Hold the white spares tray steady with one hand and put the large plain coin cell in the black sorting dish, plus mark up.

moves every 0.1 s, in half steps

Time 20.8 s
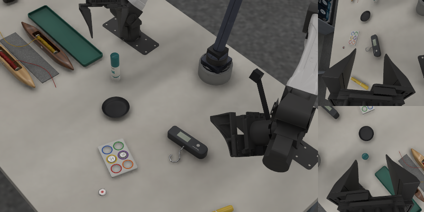C550 R467751518503585448404488476075 L540749449430561537571556543075

R500500500500500500460 L500500500500500500460
R498500495500494504500 L496502498498502499500
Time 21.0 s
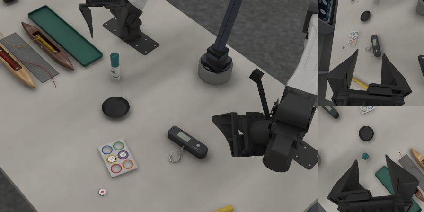C550 R467751518503585448404488475062 L540749449430561537571556543053

R496498485500486509500 L490506493495502496500
R494502471502472519500 L479510488492506490500
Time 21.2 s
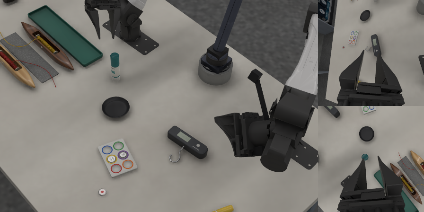C550 R468751516504586449406486470035 L540750449431562537572555541035

R497504454503458528500 L466512487489508486500
R497508439501444536500 L454514486483510484500
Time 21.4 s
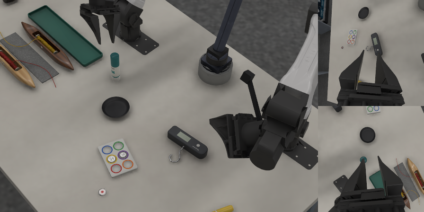C550 R468752512504587451414478454035 L536752448436567537577553537035

R497510430501434542500 L448518485480510482500
R498512427501428547500 L442522482477510483500
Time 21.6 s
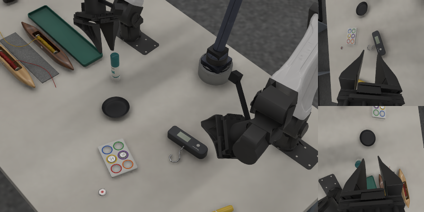C550 R468754505504588452430468436035 L531753447442573535581550530035

R500514423501426547500 L440524482476508485500
R501518421502426545500 L438522483475506487500
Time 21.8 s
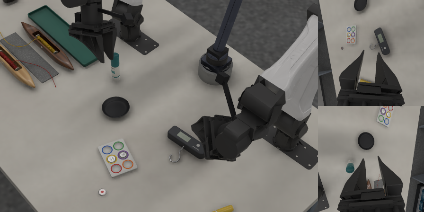C550 R469756498503589454455460420035 L526756446447579531584548524035

R501518421500426544500 L438520483475504487500
R501518421500426544500 L438520483474504490500
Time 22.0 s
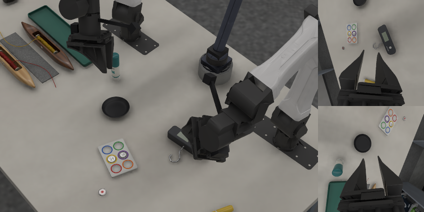C550 R469758491502589455482456412035 L520758445451583526587546519035

R501520421500426544500 L438522483473504492500
R501520421500426544500 L439524483474502495500
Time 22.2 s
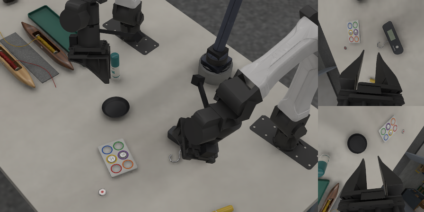C550 R470760484501590456511456411035 L515760444453586519588545513035

R502520419498424543500 L439526485475500497500
R501522417498424543500 L439526485474498499500
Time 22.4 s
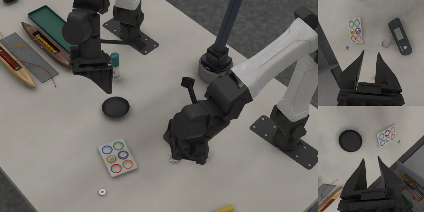C550 R470762477500590456539459418035 L510763443454588512589545510035

R502526418498424543500 L439526485475498502500
R502528418500424544500 L443530485477498503500
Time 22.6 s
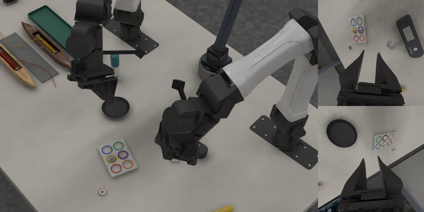C550 R470765470499590456564467431035 L505766442454589505589546506035

R503528420500424544500 L449538488479498502500
R503530420498424543500 L451540491479498502500
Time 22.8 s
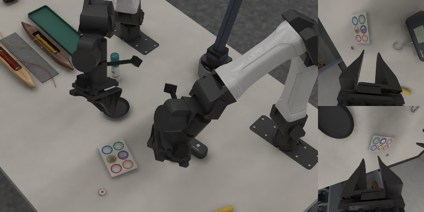C550 R471767463498590456584477450035 L500769441454589499588546504035

R504534423497426540500 L451540491480496504500
R503534427499434537500 L454532490484496506500
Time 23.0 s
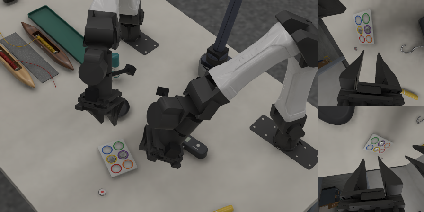C550 R471770457498589455595489473035 L495772440451587493587549501035

R501534430499446532500 L457526489489496506500
R501528441496464523500 L466520493494498504500
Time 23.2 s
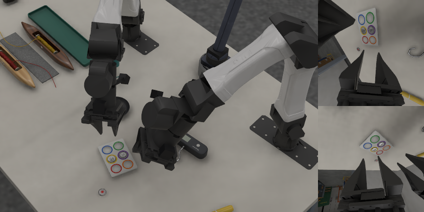C550 R472773451497589455599498489035 L492774439449586490586551500035

R501524454 L476514496
R501516468498496504500 L482506496
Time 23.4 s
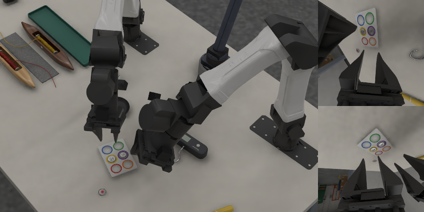C550 R472775448497589454600500493035 L491775439450586490586550500035

hold
hold
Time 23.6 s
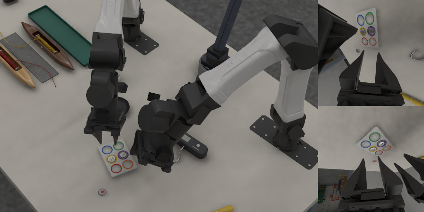C550 R472776447497589454600499493035 L491776439450586490586550500035

hold
R500504491 L486506492498500504465
R499508488 L486518487501502503500
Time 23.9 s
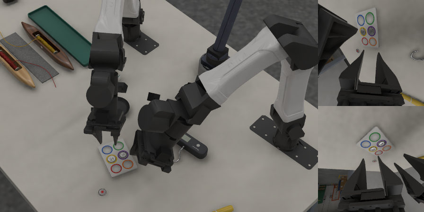C550 R472776447497589454600499493035 L490776439450586490586551500035

R501510483498498504500 L484530486502506501500
R502514477 L487540485503506499500
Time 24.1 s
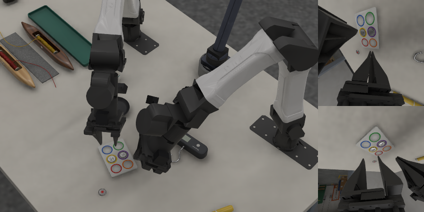C550 R472776446497589454600500493035 L489779438449586491586551499000

R503514473498496505500 L494546489502504496500
R504516471 L500546496502504496500
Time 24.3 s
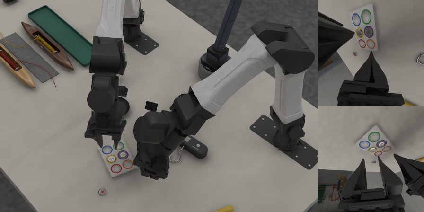C550 R472778445497589454600500494035 L489783437451587493587549498000

R506516472499496506500 L501538498
R503518473 L506532501
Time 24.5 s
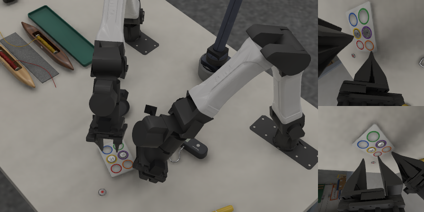C550 R473779443496589454600501495035 L488785436450587493587549497000

R504522477 L520532505502500490500
R502524486500498504500 L533538509503500484500
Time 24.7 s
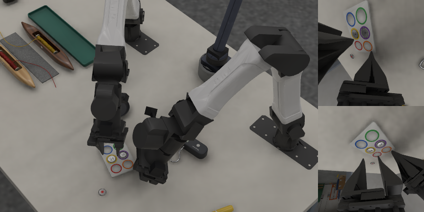C550 R473781442496589454600502495035 L489786437451587493587549497000

R500530496503498503500 L546546510504500477500
R499532502504498502500 L558554513504500471500
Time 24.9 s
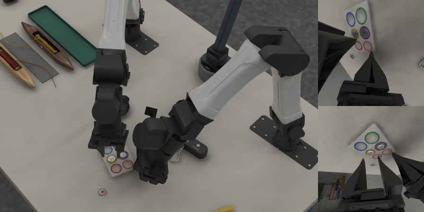C550 R473782441496589455600503495035 L489787437451587492587549497000

R500528504 L560556514
L560556512
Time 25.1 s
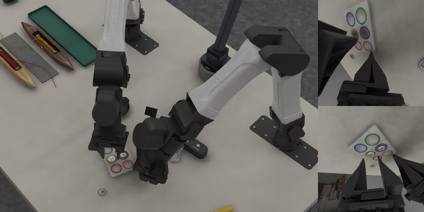C550 R474784441496589455600502496035 L489787436451587492587549497000

L560556514504500471500
R498516504504500502500
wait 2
R498516499502500501500
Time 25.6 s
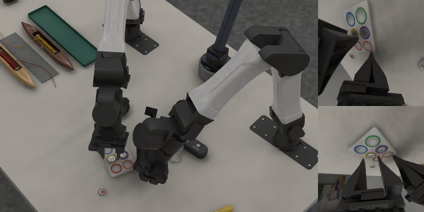C550 R473784441496589455600503496035 L489787437451587492587549497000

R497518497500500500500
hold
